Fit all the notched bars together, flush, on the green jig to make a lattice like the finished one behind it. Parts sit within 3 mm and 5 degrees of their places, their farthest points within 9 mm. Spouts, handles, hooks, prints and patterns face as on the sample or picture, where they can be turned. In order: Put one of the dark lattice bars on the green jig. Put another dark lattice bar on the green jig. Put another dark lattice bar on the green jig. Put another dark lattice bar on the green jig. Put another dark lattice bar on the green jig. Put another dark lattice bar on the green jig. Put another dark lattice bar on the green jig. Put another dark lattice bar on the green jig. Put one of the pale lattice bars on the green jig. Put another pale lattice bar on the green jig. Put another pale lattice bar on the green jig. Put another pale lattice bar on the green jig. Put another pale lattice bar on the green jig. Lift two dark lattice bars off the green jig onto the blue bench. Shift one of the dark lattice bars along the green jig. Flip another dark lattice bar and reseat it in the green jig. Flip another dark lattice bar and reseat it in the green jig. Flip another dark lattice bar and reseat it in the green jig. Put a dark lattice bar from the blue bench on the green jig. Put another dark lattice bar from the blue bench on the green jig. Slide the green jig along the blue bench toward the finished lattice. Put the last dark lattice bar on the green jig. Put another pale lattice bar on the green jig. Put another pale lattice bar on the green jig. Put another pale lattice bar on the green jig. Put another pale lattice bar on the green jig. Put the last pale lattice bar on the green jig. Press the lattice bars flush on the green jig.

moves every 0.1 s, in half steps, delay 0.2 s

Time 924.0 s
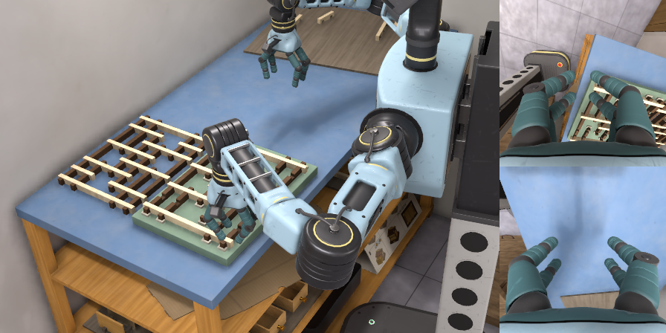C537 R510739666500600500418500557069t519457631i519543632m481543631r481457631e579701694 L477744519500600501405499531020t519518631i519482631m481482631r481518631e518700455

R570498640502530501500
R571498638502530501500
R571500638503528499500
R569500637501528498500
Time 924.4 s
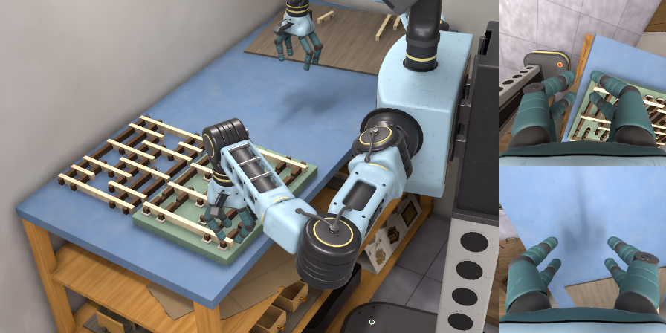C537 R520740688500600499427500569069t519457631i519543631m481543631r481457631e594701695 L477744519500600501405499531020t519518631i519482631m481482631r481518631e518700455

R568500639501528498500
R568500639501528498500
R568500639503528499500
R569500637503528499500
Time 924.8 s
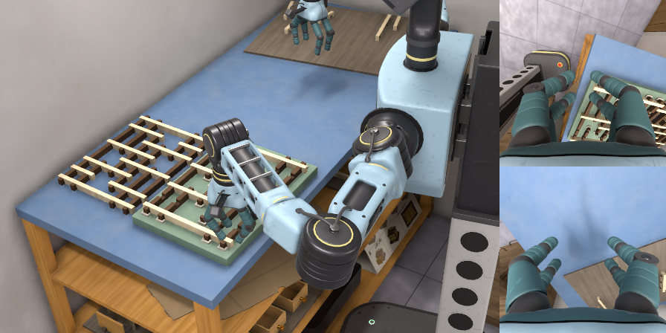C537 R531740709500600499439501579069t519457631i519543631m481543631r481457631e604701694 L477744519499600501405499531020t519518631i519482631m481482631r481518631e518700455

R569500637503528499500
R567504633503528499500
R562512625503526499500
R557524615503524499500
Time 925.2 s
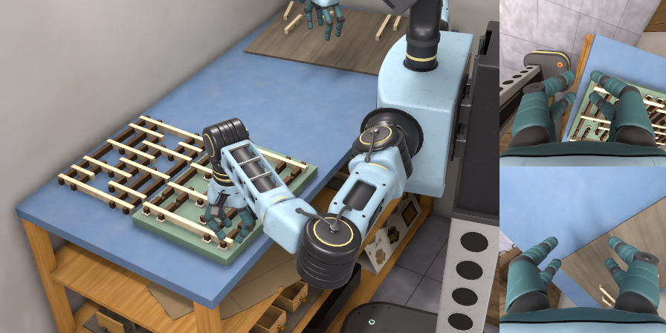C537 R541740731500600499451501587069t519457631i519543631m481543631r481457631e606700694 L477744519499600501405499531020t519518631i519482631m481482631r481518631e518700455

R547540597503520499500
R540556578503516499500
R528572556503512499500e476508504
R518584538503508499500e483512504
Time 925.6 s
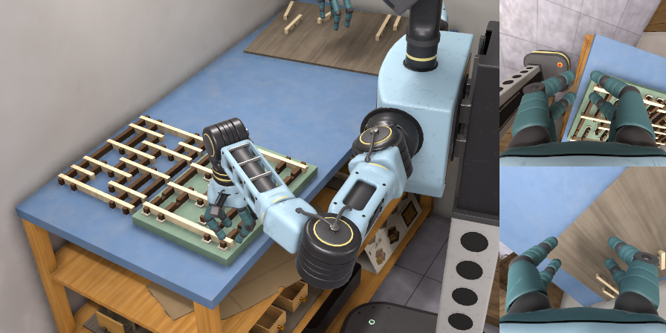C537 R551743749500600499463501593069t519457631i519543631m481543631r481457631e601701694 L477744519499600501405499531020t519518631i519482631m481482631r481518631e518700455

R510588521e489512502
R505584510
R502572504502502501500
R503560499
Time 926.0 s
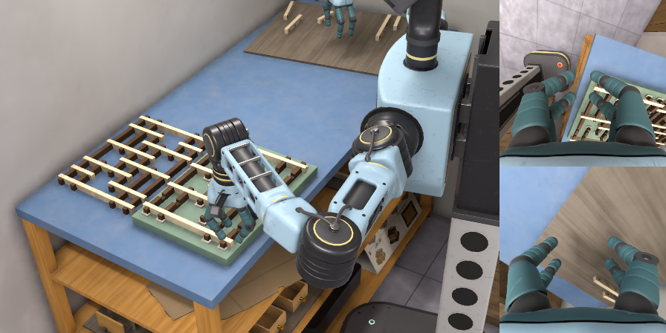C537 R554755757500600499469501595069t519457631i519543631m481543631r481457631e598703695 L477744519499600501405499531020t519518631i519482631m481482631r481518631e518700455

R501546498
R501532498
R499520497
hold
